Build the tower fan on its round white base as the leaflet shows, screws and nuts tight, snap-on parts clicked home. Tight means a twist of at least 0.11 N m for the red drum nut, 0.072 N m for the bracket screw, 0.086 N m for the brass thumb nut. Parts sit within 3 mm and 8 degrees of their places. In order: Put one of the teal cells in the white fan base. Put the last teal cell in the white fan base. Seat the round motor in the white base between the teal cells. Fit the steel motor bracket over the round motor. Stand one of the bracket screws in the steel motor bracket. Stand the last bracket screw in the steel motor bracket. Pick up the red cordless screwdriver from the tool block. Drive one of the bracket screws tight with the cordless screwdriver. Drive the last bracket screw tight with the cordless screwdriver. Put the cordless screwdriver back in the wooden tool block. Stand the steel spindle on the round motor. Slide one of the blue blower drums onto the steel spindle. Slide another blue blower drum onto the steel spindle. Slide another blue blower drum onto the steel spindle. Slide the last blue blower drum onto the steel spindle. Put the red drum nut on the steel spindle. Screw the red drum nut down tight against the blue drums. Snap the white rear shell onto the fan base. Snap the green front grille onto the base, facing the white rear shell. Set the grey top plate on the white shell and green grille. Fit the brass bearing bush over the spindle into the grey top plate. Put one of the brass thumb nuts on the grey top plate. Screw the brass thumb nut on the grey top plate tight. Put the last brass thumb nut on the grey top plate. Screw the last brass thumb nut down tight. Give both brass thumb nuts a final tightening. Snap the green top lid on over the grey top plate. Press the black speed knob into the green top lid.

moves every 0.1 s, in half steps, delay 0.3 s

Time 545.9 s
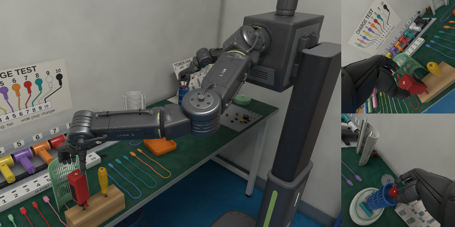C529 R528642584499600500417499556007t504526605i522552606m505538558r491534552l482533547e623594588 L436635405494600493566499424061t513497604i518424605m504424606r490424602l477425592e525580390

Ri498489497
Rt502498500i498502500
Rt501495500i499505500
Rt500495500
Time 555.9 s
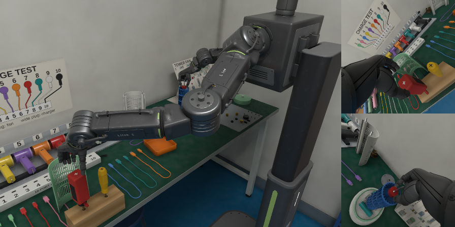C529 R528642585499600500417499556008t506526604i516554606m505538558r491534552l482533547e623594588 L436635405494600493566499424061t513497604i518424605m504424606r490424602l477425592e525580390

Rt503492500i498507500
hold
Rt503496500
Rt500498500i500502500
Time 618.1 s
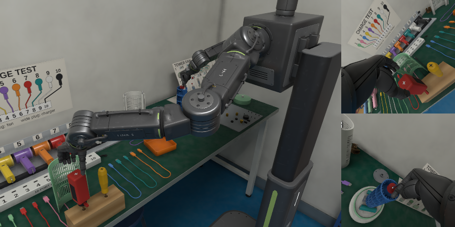C529 R528643584499600500443499582000t508552597i518524595m505541556r491535548l482534544e611577592 L436635405494600493566499424061t513497604i518424606m504424606r490424602l477425592e525580390

Rt507516489i501495495
Rt505511493i501499500m500499499r500501498l500500499
Rt504504498i500506505m500500499
Rt503496502i499512508m500501498l500501498
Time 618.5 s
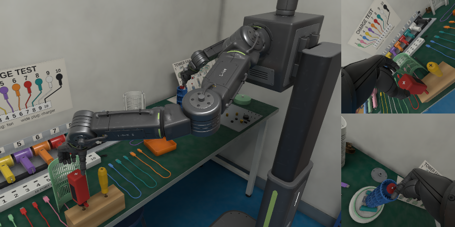C529 R528643584499600501450499586000t510554596i518520592m505542556r492536547l482535543e608576592 L436635405494600493566499424061t513497604i518424606m504424606r490424602l477425592e525580390

Rt502489505i498518510r500501498
R506496503t502488505i499518509m500498500r500500501l500500501e498492502
R511492505t502489504m500496501r500499503l501499502e499482506
R511486505t503501500i501505503m501496502r500498504l501498503e499474508
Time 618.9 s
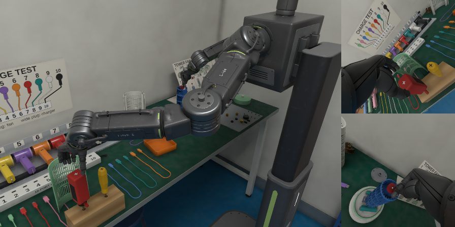C529 R528643584499600501450499587000t509552597i516526597m505544556r492537545l481536541e608576592 L436635405494600493566499424061t513497604i518424605m504424606r490424602l477425592e525580390

R507478505t505516491i503490493m501497501l501499503e497470508
R504478504t507525484i505480483m500498499r500500501l500500501e497474506
Rt508522485m500500498r500501499l500500499
Ri504487489
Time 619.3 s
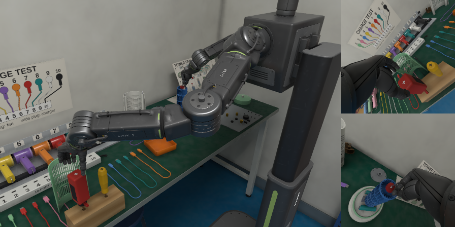C529 R529641584498600501450499586000t508546599i517533601m505539557r492535548l482535544e609573593 L436635405494600493566499424061t513497604i518424606m504424606r490424602l477425592e525580390

R504496498t509518488i502493495r500501498l500500499
Rt509517489i501494496
Rt506511494i501500501m500499499r499501498l500501499
Rt504508495i501502502m500500499
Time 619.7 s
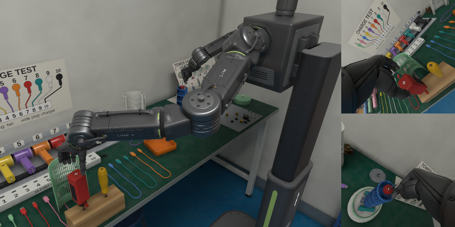C529 R529639585499600501450499587000t508553596i519521592m505541556r492536548l482534543e608570593 L436635405494600493566499424061t513497604i518424605m504424606r490424602l477425592e525580390

Rt502501499i499510507m500498504l500500499
Rt501478508i498534514m499499523r500499501
Rt501450509i502555511m499521544r500499503l500500501
Rt498447506i507552504m500545543r501497506l501499504
Ri503535496m501542524r500498508l501498507
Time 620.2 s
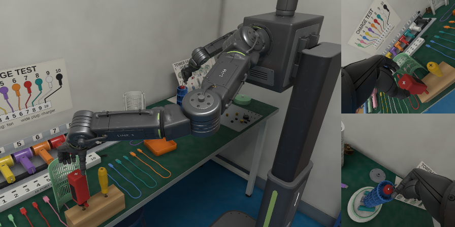C529 R529639585499600501450499587000t509553596i517524596m505542557r491537546l481535542e608570593 L436635405494600493566499424061t513497604i518424605m504424606r490424602l477425592e525580390

Rt501477497i501518496m501529506l501499504
Rt504488498i499511497m501513500
Rt504492498l500500501
Rt502497499i500502499
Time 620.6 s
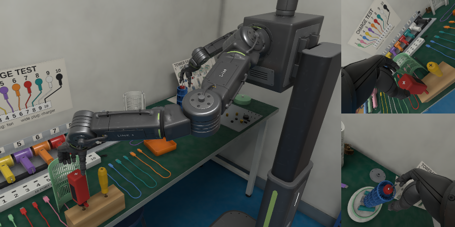C529 R529639584499600501450499587064t508501605i522579607m505577605r492534552l482534546e608570593 L436635405494600493566499424061t513497604i518424606m504424606r490424602l477425592e525580390

Rt501499500
Rt501500501i499500500l500500501
hold
hold
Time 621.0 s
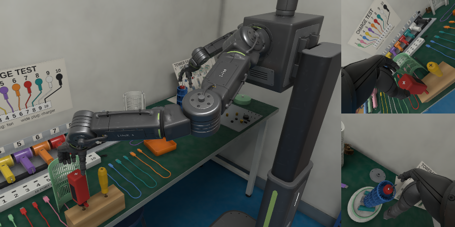C529 R529639585499600501450499587081t512489603i521589604m506590605r491534555l482533549e608570593 L436635405494600493566499424061t513497604i518424606m504424606r490424602l477425592e525580390

R494502497500490500500t500511502i500494501m500494500e488490497
R487506494500482500500t500514502i500488501m500488500e480478496
R483508494500478500500t500512501i500489500m500488500
R483508494500478500500i500494499m500488500
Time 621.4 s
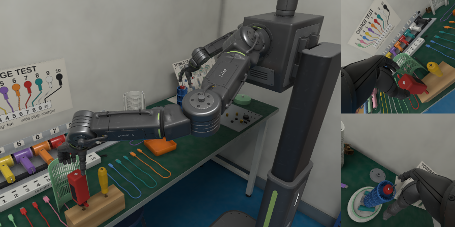C529 R529639585499600501450499587081t513489603i520589605m506590605r491534555l482533549e608570593 L436635405494600493566499424061t513497604i518424605m504424606r490424602l477425592e525580390

R489508495t500503500i500493499m500488500
R496510498t500502499i500491500m500493500
R502510498t500502498i500496500m500495500
R504510500t500507499i500496500m500497500
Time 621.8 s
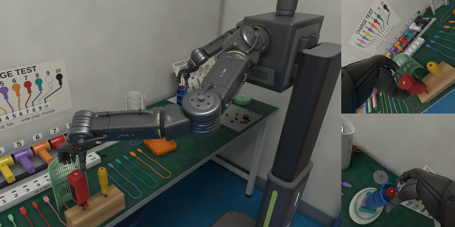C529 R527640584499600501441499581061t513503606i520576606m506576605r491534555l482533549e606568593 L436635405494600493566499424061t513497604i518424605m504424606r490424602l477425592e525580390

Rt500501500m500497500
Rt501514499i500490499m500491498r500500499l501500499
Rt500503500i500499500m500499500r501500500l501499501
Rt500511498i500496499m500496499r500500499l501500500
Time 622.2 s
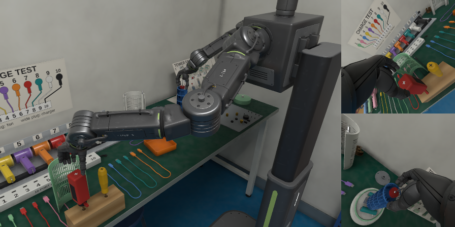C529 R526642583499600501439499579049t513507605i520569606m506568605r491534555l482533549e606568593 L436635405494600493566499424061t513497604i518424605m504424606r490424602l477425592e525580390

Rt499497500i500504500m500504501r500500501l500500501
hold
Rt500495501
hold
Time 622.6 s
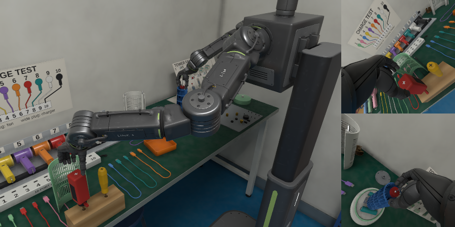C529 R526642583499600501439499579036t513515604i520563605m506563605r492534555l482533550e606569592 L436635405494600493566499424061t513497604i518424605m504424606r490424602l477425592e525580390

hold
Rt500507500i500495500m500495500
hold
Rm500494500
Rt500501499i500496500m500494499
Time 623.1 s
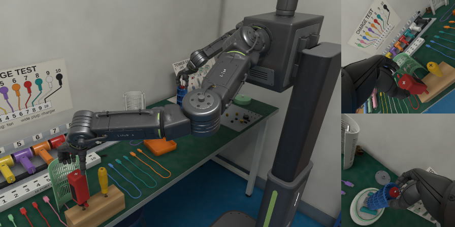C529 R526642583499600501439499579042t513512605i520566605m506566605r492534556l482533550e606569592 L436635405494600493566499424061t513497604i518424605m504424606r490424602l477425592e525580390

Ri500496500m500494499
Ri500496500m500495500
Rt500499500i500496500m500496500
Ri500496500m500496500
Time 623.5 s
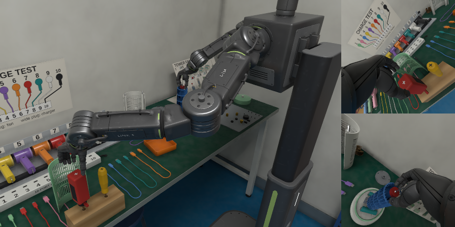C529 R526642583499600501439499579029t513517604i520560605m506558605r492534556l482533550e606569592 L436635405494600493566499424061t513497604i518424605m504424606r490424602l477425592e525580390

Ri500496500m500495500
Ri500496500m499500500
Ri500495500m500501500
Rt500502500i500499500m500499500
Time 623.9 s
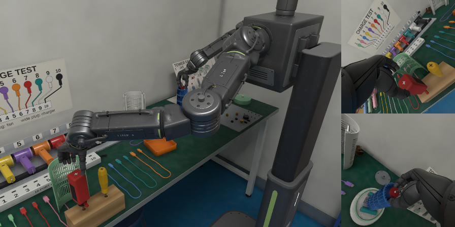C529 R526642583499600501439499579026t512516604i520555605m506553605r492534556l482533550e606569592 L436635405494600493566499424061t513497604i518424605m504424606r490424602l477425592e525580390

Rt501512498i499496498m500493498r500500499l500500499
Rt502522495i498491497m499489496r500500497l500500498
Rt502525492i498488495m499487494l501500498
Rt501519494i499490496m500490495l501500498
Rt502521494i498487496m500488495r500500498l501500498
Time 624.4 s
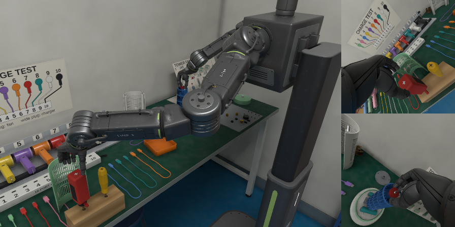C529 R526642583499600501439499579023t513517604i520553606m505553605r492534556l482533550e606569592 L436635405494600493566499424061t513497604i518424605m504424606r490424602l477425592e525580390

Rt501521493r500500498
Rt501522493r500500498l500500498
hold
Rt502523492i498487495m500487494r500500498l500500498
Rt502524492r500500498
Rr500500498l500501498
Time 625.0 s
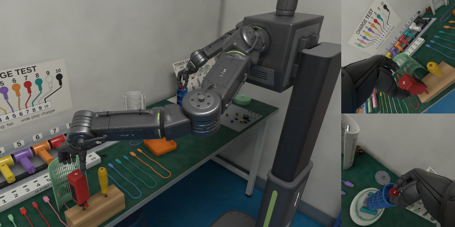C529 R526642583499600501439499579017t513521604i519552605m505550605r492534551l482533546e606569592 L436635405494600493566499424061t513497604i518424605m504424606r490424602l477425592e525580390

Rt501525491m498487493r500501498
hold
hold
hold
hold
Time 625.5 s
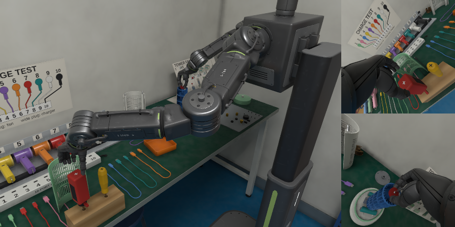C529 R526642584499600501439499579017t513521604i519551605m506550605r492534548l482534544e606569592 L436635405494600493566499424061t513497604i518424606m504424606r490424602l477425592e525580390

hold
hold
R502498500
R500498502
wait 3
